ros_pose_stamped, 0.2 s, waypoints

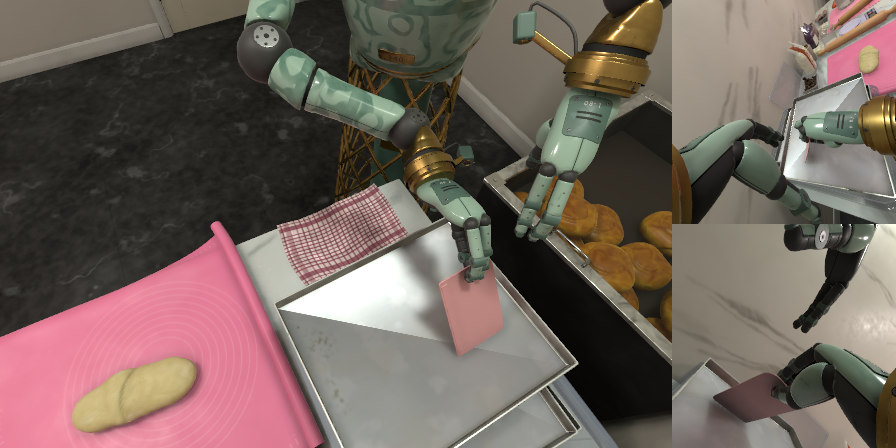R 443 182 933, 59 41 -70, 57 41 71, 0, tips 12 36 103, 18 45 105, 3 49 104. L 377 212 1015, 0 0 -100, -100 0 0, 81, tips 13 10 103, 18 -89 104, 3 -90 105. Camera 682 93 1355, -50 -18 -85, -32 95 -1
right_pose: {position: {x: 0.4433, y: 0.1816, z: 0.9334}, orientation: {x: 0.424, y: 0.818, z: 0.342, w: 0.181}}
right_gripper: {position: 0.0000}
right_thumb: {thumb_x: 0.0123, thumb_y: 0.0362, thumb_z: 0.1034}
right_index: {index_x: 0.0177, index_y: 0.0453, index_z: 0.1054}
right_middle: {middle_x: 0.0030, middle_y: 0.0486, middle_z: 0.1041}
left_pose: {position: {x: 0.3767, y: 0.2119, z: 1.0151}, orientation: {x: 0.708, y: -0.707, z: 0.000, w: 0.001}}
left_gripper: {position: 0.0806}
left_thumb: {thumb_x: 0.0127, thumb_y: 0.0103, thumb_z: 0.1033}
left_index: {index_x: 0.0178, index_y: -0.0890, index_z: 0.1043}
left_middle: {middle_x: 0.0035, middle_y: -0.0895, middle_z: 0.1053}

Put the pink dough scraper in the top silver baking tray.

right_pose: {position: {x: 0.4320, y: 0.1717, z: 0.9007}, orientation: {x: 0.428, y: 0.825, z: 0.326, w: 0.171}}
right_gripper: {position: 0.0004}
right_thumb: {thumb_x: 0.0137, thumb_y: 0.0430, thumb_z: 0.1010}
right_index: {index_x: 0.0170, index_y: 0.0377, index_z: 0.1019}
right_middle: {middle_x: 0.0032, middle_y: 0.0460, middle_z: 0.1028}
left_pose: {position: {x: 0.3765, y: 0.2102, z: 1.0155}, orientation: {x: 0.707, y: -0.707, z: -0.001, w: 0.000}}
